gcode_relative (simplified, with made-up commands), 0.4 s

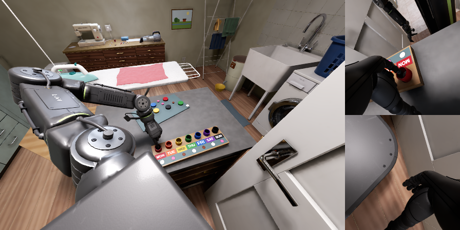R 41 -260 355, -48 -8 -87, 87 -2 -48, 81, tips 13 -10 103, 18 89 104, 3 90 105, -11 90 102, -24 88 86. L 237 361 851, 1 14 -99, 6 99 14, 55, tips 13 7 104, 13 -86 105, 5 -37 62, -8 -34 55, -18 -33 50. Base. Head 48 47. Camera 104 61 1362, 46 51 -73, 74 -67 0

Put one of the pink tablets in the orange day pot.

T2 G91 G1 X26.0 Y-28.3 Z5.0 A-3.7 B0.0 C6.2 S54.8
